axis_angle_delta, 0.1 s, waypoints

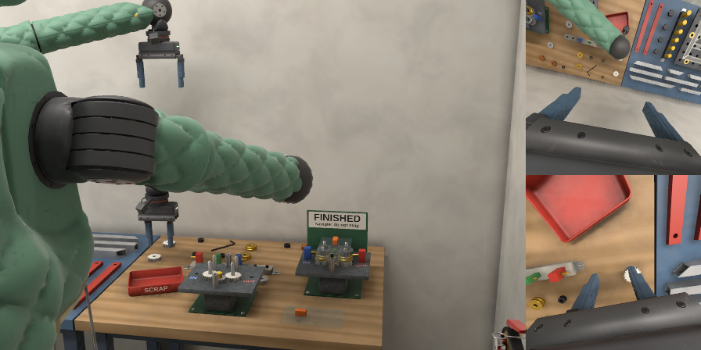R 803 -16 78, 0 0 -100, -5 100 0, 51. L 901 -16 539, 0 0 -100, 0 100 0, 110. Base. Camera -766 -657 718, 95 19 -26, 19 -98 -3

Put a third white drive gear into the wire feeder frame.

right position: 3.8 4.1 -3.1; rotation: -0.11 -0.06 -0.99 3.4
left position: 0.0 0.2 0.0; rotation: -0.75 -0.66 0.03 0.1
base: 0.0 0.0 0.0
